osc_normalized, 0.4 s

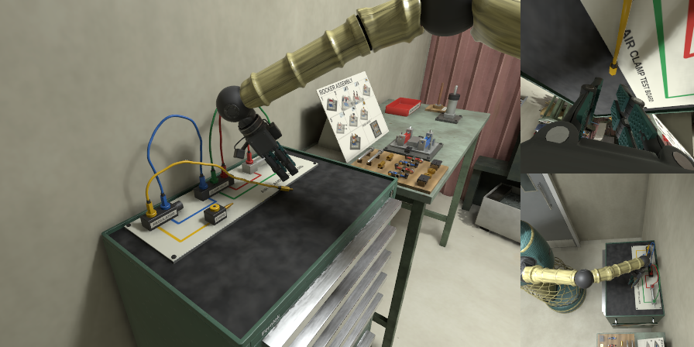R 854 -303 76, -40 -40 -83, 66 -75 4, 26. Base. Camera 427 380 486, 53 -71 -47, -81 -59 -3

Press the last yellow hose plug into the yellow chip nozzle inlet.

[0.013, 0.007, -0.158, -0.161, 0.042, 0.195, 0.53, 0.000, 0.000, 0.000]
